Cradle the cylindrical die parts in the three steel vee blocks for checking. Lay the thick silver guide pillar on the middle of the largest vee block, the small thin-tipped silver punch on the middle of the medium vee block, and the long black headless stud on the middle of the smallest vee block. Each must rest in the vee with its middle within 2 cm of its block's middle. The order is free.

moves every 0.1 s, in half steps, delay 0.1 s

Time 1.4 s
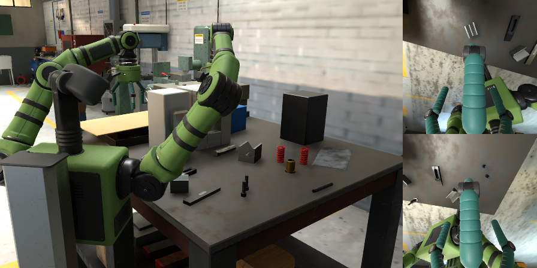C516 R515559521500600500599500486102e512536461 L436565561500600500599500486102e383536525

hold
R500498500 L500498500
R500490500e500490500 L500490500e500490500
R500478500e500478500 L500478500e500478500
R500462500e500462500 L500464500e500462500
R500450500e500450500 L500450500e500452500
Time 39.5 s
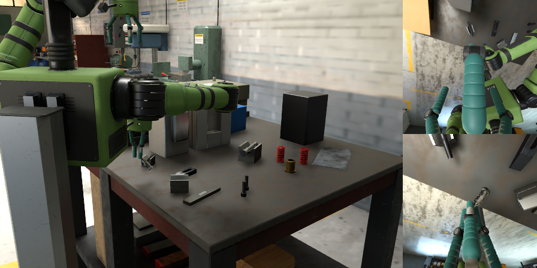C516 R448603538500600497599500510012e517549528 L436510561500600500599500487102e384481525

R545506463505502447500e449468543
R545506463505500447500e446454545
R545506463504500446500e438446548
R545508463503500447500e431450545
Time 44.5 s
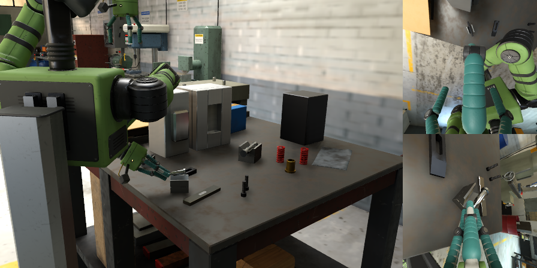C516 R471615519584554505553416503012e468541547 L436510561500600500599500487102e384481525

R500532500
R500520500
hold
hold
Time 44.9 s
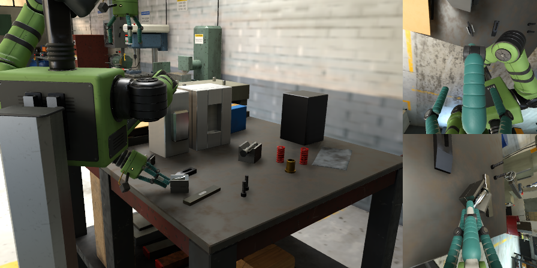C516 R471620519585553505553415504012e467544547 L436510561500600500599500487102e384481525

hold
hold
hold
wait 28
R500502500501502502510
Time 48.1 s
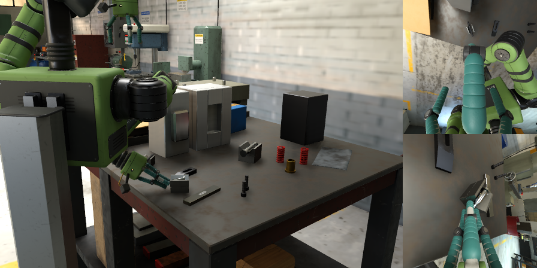C516 R471620519585553505552415504012e466545547 L436510561500600500599500487102e384481525

R500502500501502502506
hold
hold
R500498500
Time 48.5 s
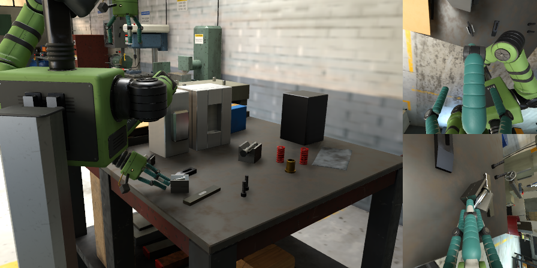C516 R471620519585553505553415503018e467545547 L436510561500600500599500487102e384481525

R492484498
R483462499
R476434499499500510500
R474414500500500519500e523408495
R481426500500500519500e527410495
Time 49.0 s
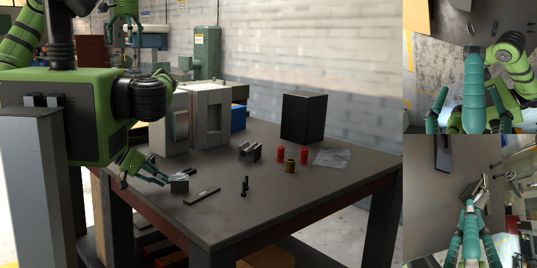C516 R469616519584554505554416503018e466542547 L436510561500600500599500487102e384481525

R490452499
R497480499499500506500
hold
hold
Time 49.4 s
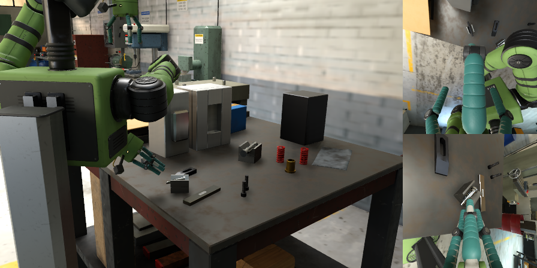C516 R467607519579561505561421503018e470531546 L436510561500600500599500487102e384481525

hold
R500470500499500514540
R499442498499500529540
R500424500499500536540
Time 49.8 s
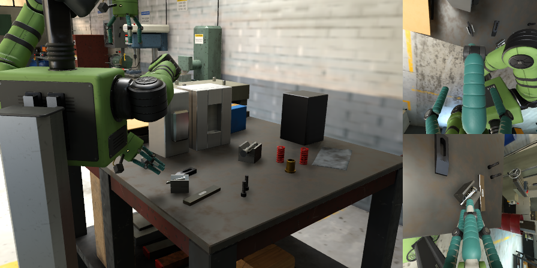C516 R467606519579562504562421504019e470530546 L436510562500600500599500487102e384481525

R502430499499500533529
R502452499500500523500
R500474500
hold
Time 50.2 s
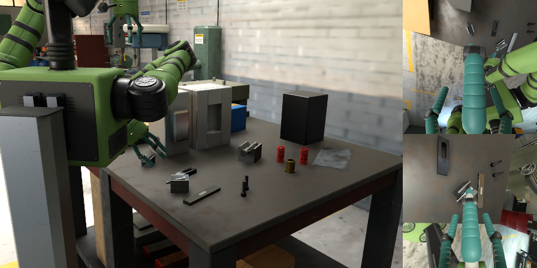C516 R467596519567575504574433504062e484519541 L436510561500600500599500487102e383481525

hold
hold
hold
hold
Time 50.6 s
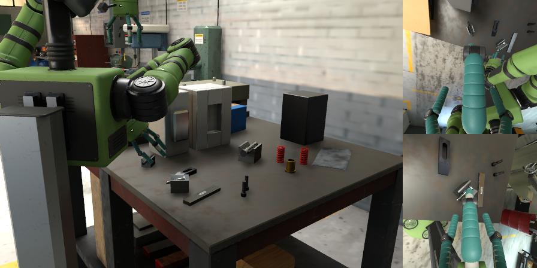C516 R467595519565576504576435504062e486517540 L436510561500600500599500487102e384481525

hold
hold
hold
hold
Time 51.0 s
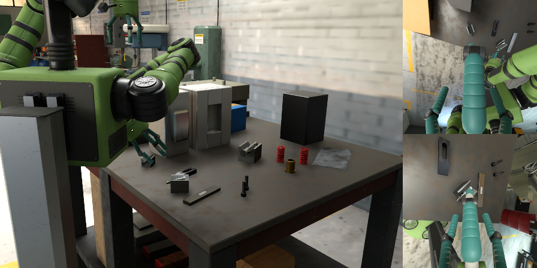C516 R467595519565576504576435504062e486517540 L436510561500600500599500486102e384481525

hold
hold
hold
hold
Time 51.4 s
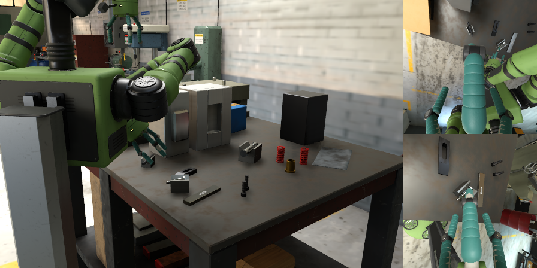C516 R467595519565576504576435504062e486517540 L436510561500600500599500486102e384481525

hold
hold
hold
hold
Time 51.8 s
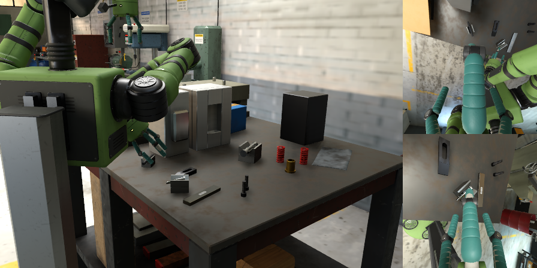C516 R467595519565576504576435504062e486517540 L436510561500600500599500486102e384481525

done
